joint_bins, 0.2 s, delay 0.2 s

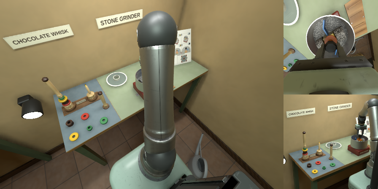R joints 23 25 -11 98 5 57 169, 481 -268 186, 0 0 -100, -42 -91 0, 39. Torso joints 494. Camera -4 108 699, 52 -35 -78, -55 -83 0

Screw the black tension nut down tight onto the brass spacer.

128 128 128 128 128 128 128 115 128
